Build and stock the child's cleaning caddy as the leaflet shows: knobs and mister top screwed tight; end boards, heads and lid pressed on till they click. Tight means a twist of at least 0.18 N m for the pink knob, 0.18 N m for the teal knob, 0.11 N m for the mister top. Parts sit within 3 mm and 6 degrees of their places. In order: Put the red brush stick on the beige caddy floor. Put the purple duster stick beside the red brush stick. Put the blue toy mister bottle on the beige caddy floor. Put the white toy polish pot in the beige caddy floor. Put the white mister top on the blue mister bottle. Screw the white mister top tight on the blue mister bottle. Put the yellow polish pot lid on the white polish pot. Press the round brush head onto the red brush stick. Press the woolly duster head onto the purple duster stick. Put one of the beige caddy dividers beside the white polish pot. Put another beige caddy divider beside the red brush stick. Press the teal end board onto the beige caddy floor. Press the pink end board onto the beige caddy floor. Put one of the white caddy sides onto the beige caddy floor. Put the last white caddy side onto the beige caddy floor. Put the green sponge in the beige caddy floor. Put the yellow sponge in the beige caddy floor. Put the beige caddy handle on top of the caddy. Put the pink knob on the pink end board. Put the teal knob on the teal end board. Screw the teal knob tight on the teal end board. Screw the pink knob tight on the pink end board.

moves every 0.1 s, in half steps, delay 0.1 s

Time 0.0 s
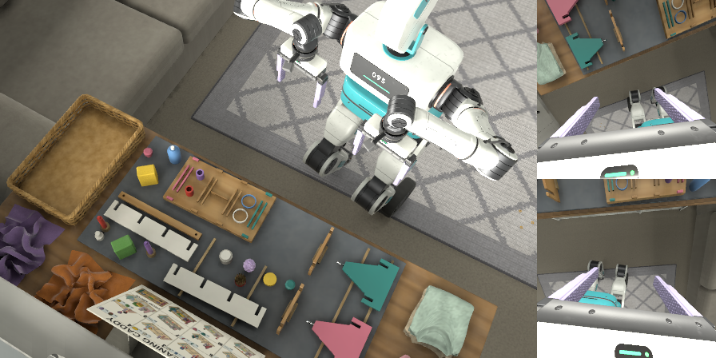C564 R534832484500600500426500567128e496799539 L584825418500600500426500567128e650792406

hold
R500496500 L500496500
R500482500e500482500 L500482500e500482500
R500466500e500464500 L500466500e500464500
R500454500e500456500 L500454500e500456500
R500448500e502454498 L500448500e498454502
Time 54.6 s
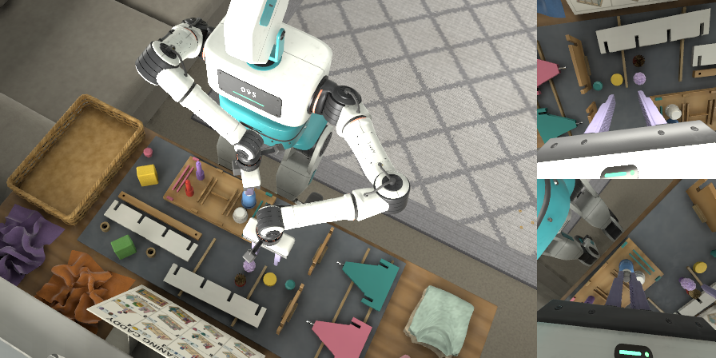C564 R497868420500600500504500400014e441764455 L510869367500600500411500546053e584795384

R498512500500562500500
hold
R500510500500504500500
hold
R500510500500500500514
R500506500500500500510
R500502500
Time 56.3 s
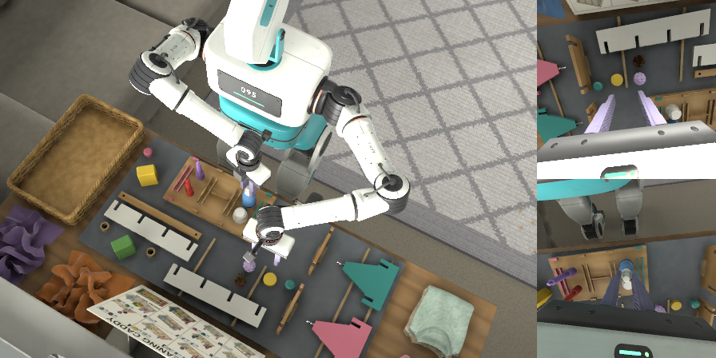C564 R497868420500600500579500439024e436770452 L510869367500600500411500546053e584795384

R500502500500396500500e484524490
R500502500500396500500
R500500500500396500500
R500500500500396500500
R502500500500396498500
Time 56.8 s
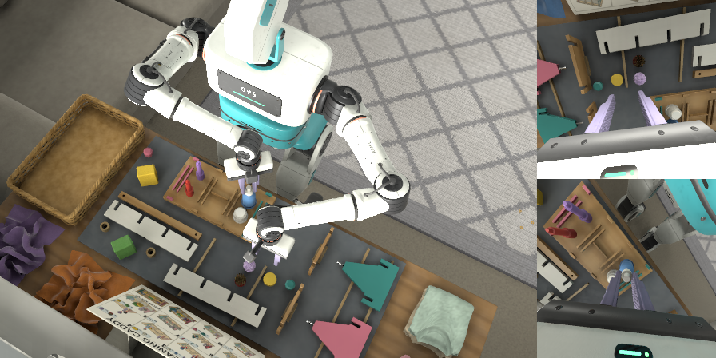C564 R497868420500600500594500534024e431778449 L510869367500600500411500546053e584795384

R500500500500396500500
R500500500498396500500
R502502500500396500500
R500502500500396500500e497518495
R500500500500396500500
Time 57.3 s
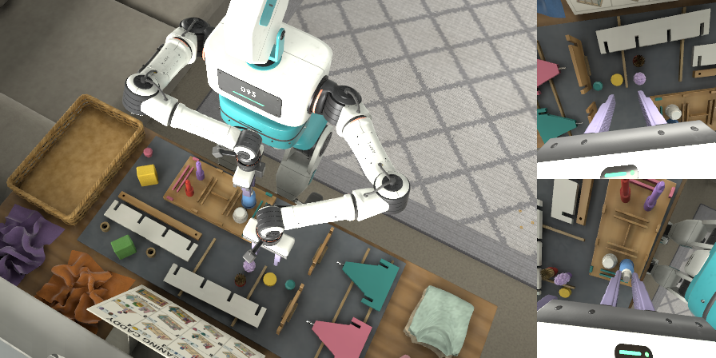C564 R497868420500600500522500598024e428786447 L510869367500600500411500546053e584795384

R500500502500396500500
R500500500500396500500
R500500500500396500500
R498500500500396500500
R500500500500396500500
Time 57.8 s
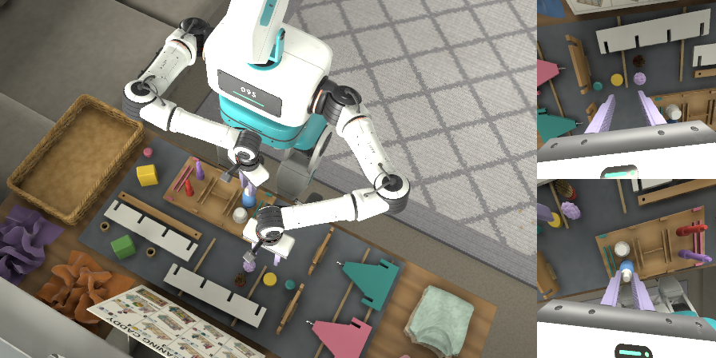C564 R497868420501600500437500578024e427791446 L510869367500600500411500546053e584795384

R500500500500404502500
R500502500500440502500
R500500500500480500500
hold
R500500500500500500476
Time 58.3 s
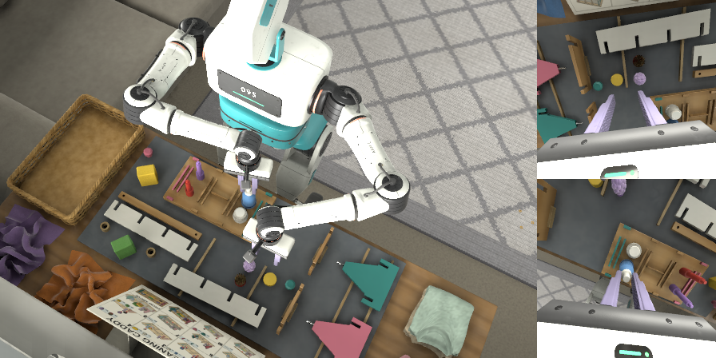C564 R497868420500600500402500521024e426795446 L510869367500600500411500546053e584795384

hold
hold
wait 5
R500502500
R500506500
R500510500500508500500
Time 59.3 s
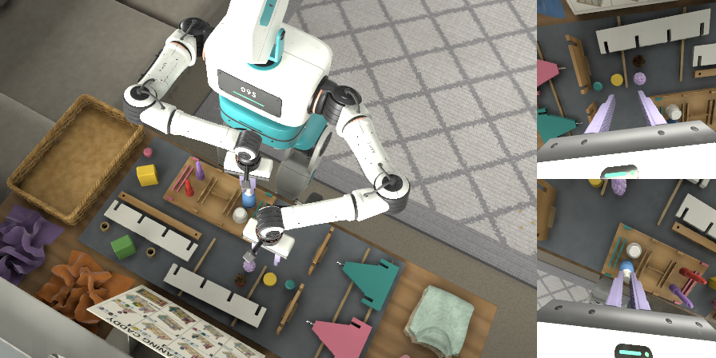C564 R497868420500600500402500521014e426795446 L510869367500600500411500546053e584795384

R500510500502544500500e504490501
R500510500502584500500e502488502
R500510500500602500500e502490502
R500510500500606500500e502488502
R500510500500606500500e502486502
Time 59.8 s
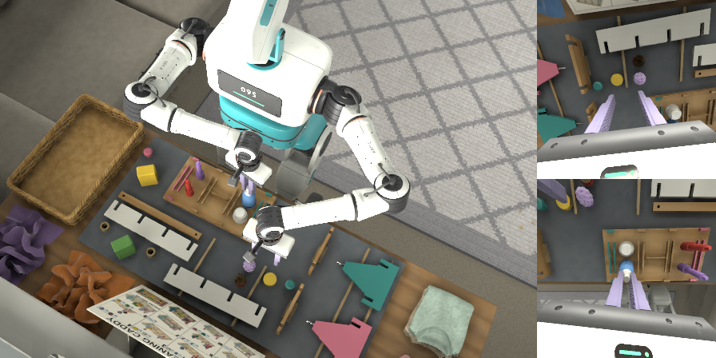C564 R497868420500600500420500560014e427792446 L511869367500600500411500546053e584795384

R500510500500606500500e503486503
R500510500500606500500e503482505
R500510500500606500500
R500510500500604500500
R500510500500604500500
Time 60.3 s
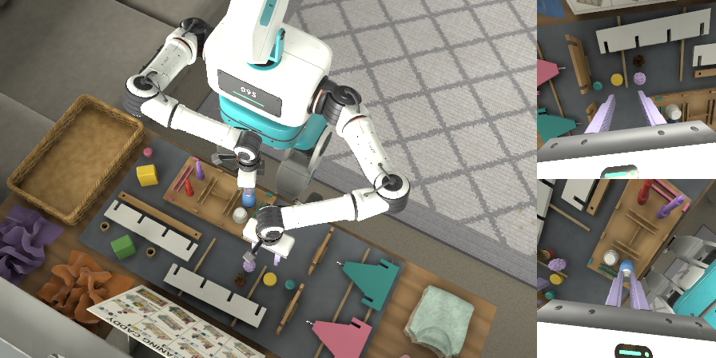C564 R497868420500600500519500598014e428786447 L510869367500600500411500546053e584795384

R500510500500606500500
R500510500500606500500
R500510500500606500500
R500510500500606500500
R500510500500606500500
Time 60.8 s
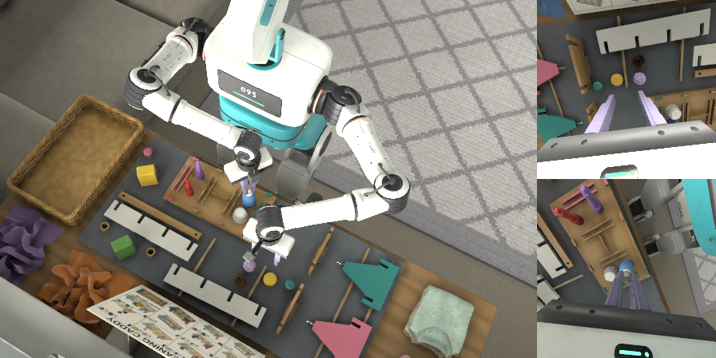C564 R497868420500600500593500537014e430781449 L510869367500600500411500546053e584795384

R500510498500606500500e519470508
R500510500500606500500
R500510500500606502500
R498510500500604502500
R498510500500604500500
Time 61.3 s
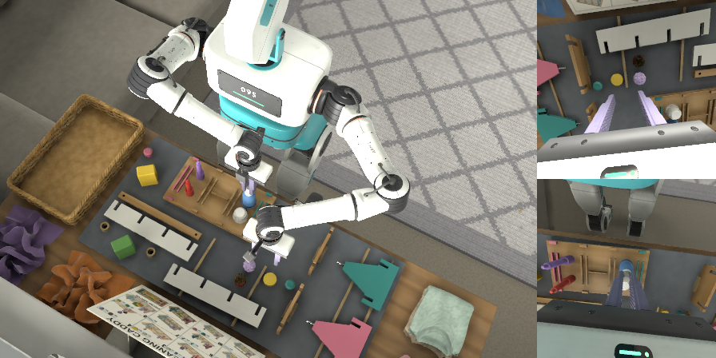C564 R497868420500600500586500450014e435772451 L510869367500600500411500546053e584795384

R498510500500606500500
R500510500500606502500
R500510500500606502500
R498510500500598500500
R498510500500560500500
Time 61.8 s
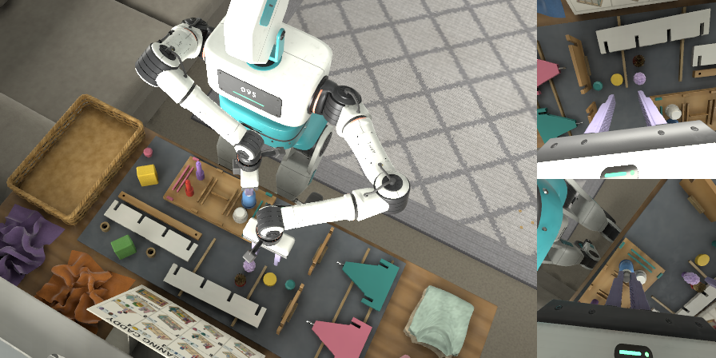C564 R497868420499600500494500400014e442764455 L510869367500600500411500546053e584795384

R498510500500522500500
hold
hold
R500506500500500500514
R500500500500500500510
hold
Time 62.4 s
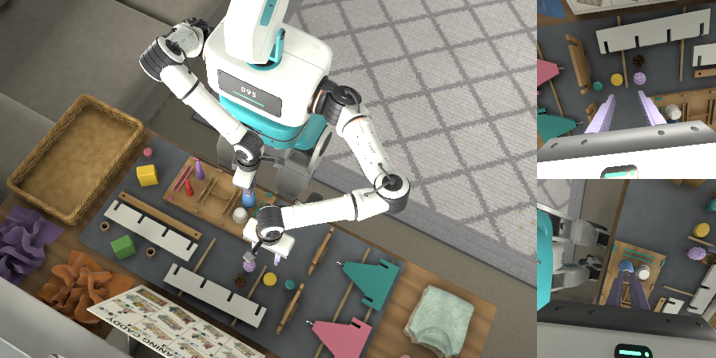C564 R497868420500600500467500406014e444762456 L510869367500600500411500546053e584795384

R500500500500492500500
R500500500500454500500
R500500500500416500500
R498500500500398500500
R500500500500396500500
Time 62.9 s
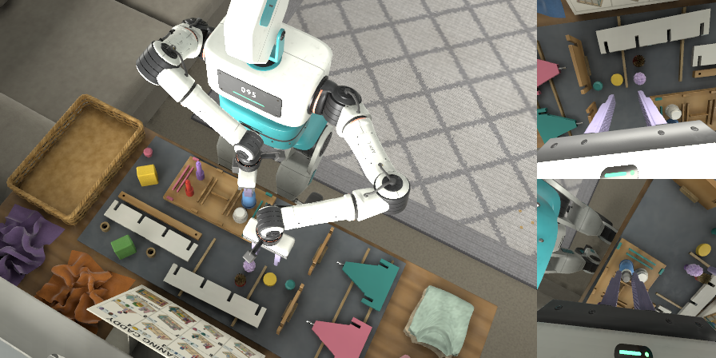C564 R497868420500600500501500400024e441765454 L510869367500600500411500546053e584795384

R500500500500396500500
R500500498500394500500
R500502498500394500500
R500502500498396500500
R500500500498396500500
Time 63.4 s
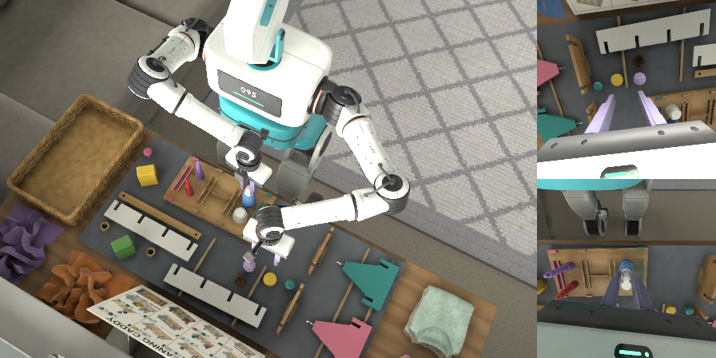C564 R497868420500600500585500448024e434774451 L510869367500600500411500546053e584795384

R500500500500396500500
R500500500500396500500
R500500500500394500500
R500502500500394500500e491520494
R500502500500396500500
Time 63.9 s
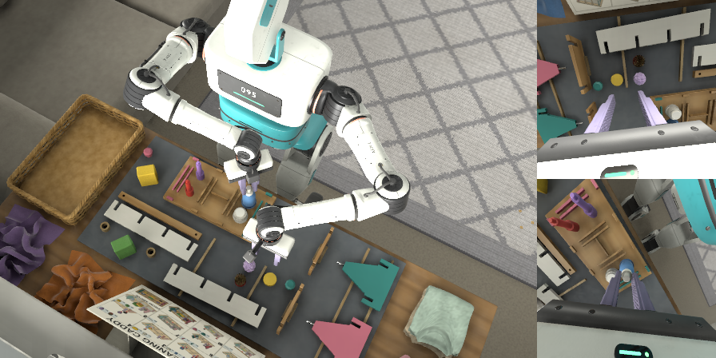C564 R497868420500600499590500545024e430782448 L510869367500600500411500546053e584795384

R502500500500396500500
R500500500500394500500
R500500500500394500500
R500500502500396500500
R500500500500396500500
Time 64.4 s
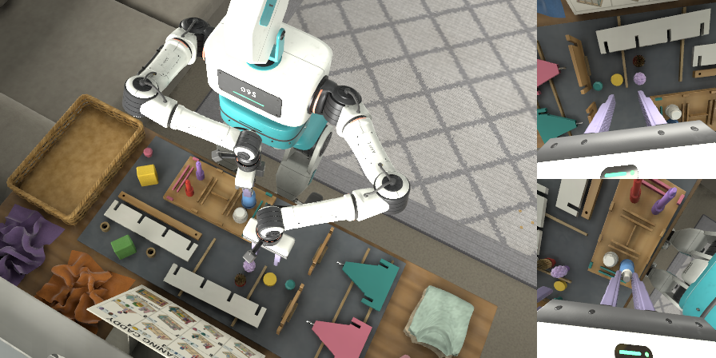C564 R497868420501600500509500600024e428788447 L510869367500600500411500546053e584795384

R500500500500394500500
R500500500500394500500
R500500500500396500500
R500502500500396502500e500508498
R500502500500402500500
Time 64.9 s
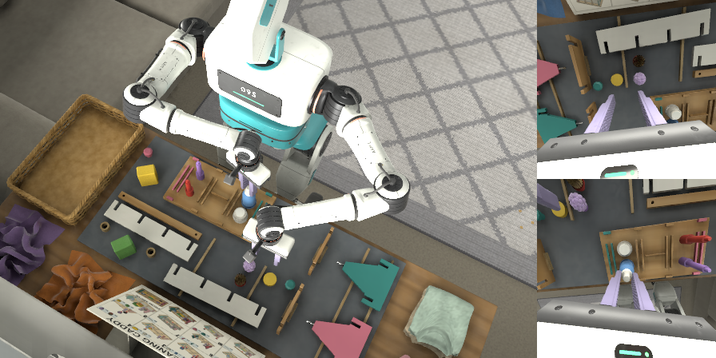C564 R497868420501600500421500561024e426794446 L510869367500600500411500546053e584795384

R500500500500440500500
R500500500500480500500
R500500500
R500500500500500500476
hold
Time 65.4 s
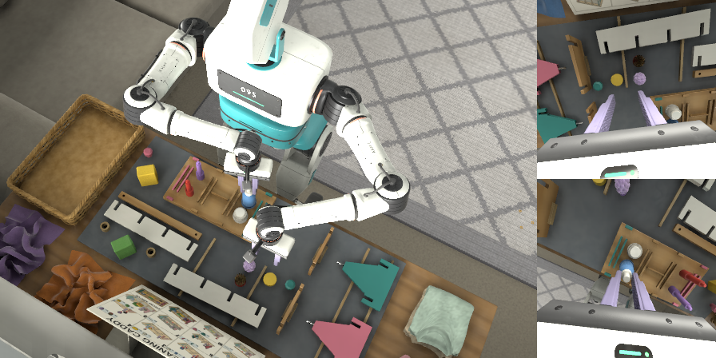C564 R497868420500600500402500518024e426795445 L510869367500600500411500546053e584795384

hold
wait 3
R500502500
R500514500
R500526500500508500500
R500528500502546500500
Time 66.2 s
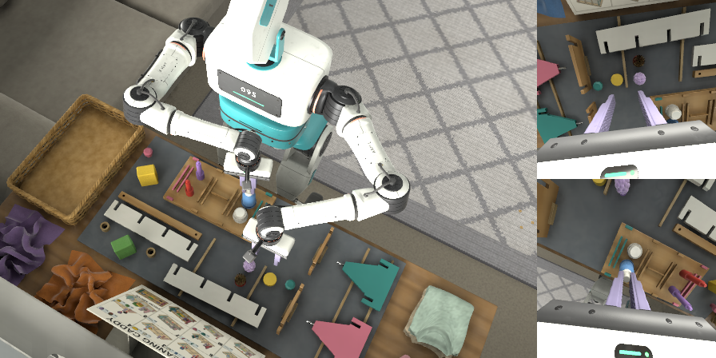C564 R497869420500600500402500518014e426795445 L510869367500600500411500546053e584795384

R500526502502584500500
R500526502502602500500
R500526502500606500500
R500526500500604500500
R500526500502604498500e504492501
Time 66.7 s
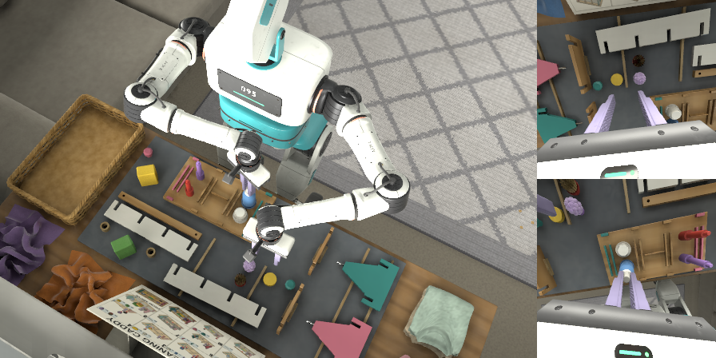C564 R497869420500600500440500580014e427793446 L510869368500600500411500546053e584795384

R500526500502606498500
R500526500500606500500
R500526500500606500500
R500526500500606500500
R500526500500606500500
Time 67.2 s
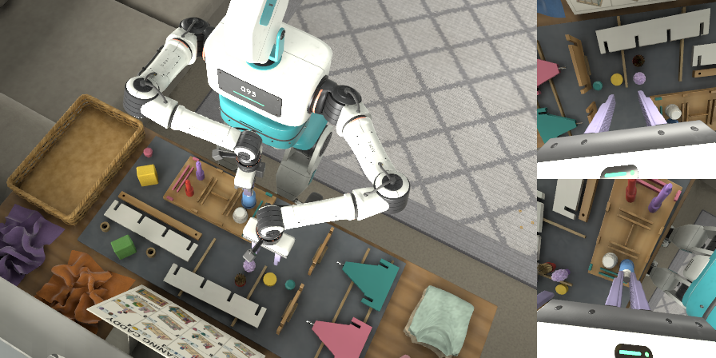C564 R497869420500600500535500594014e428788447 L510869368500600500411500546053e584795384

R500526500500604500500
R500526500500604500500
R500526500500606500500
R500526500500606500500e512482503
R498526500500606500500e514480503
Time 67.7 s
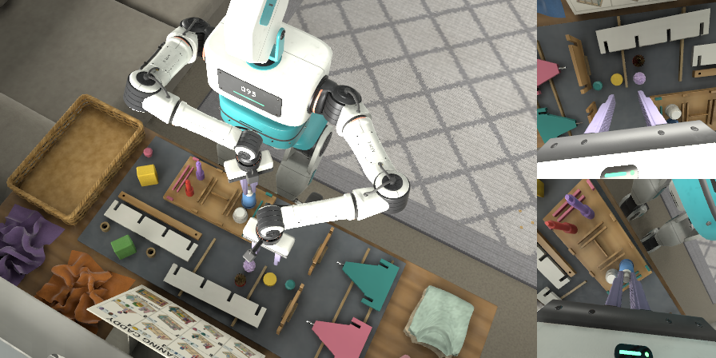C564 R497869420500600499598500521014e430783448 L510869368500600500411500546053e584795384

R498526500500606500500e514484501
R498526500502606500500e516484502
R500526500502606500500
R500526500500606500500
R498526500500606500500
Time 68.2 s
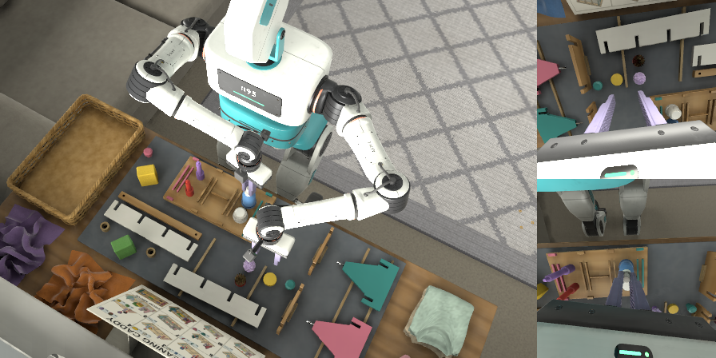C564 R497869420499600500570500429014e434775450 L511869368500600500411500546053e584795384

R498526500500606500500
R498526500500608500500
R498526500500600500500
R498526500500562500500
R498526500500522500500
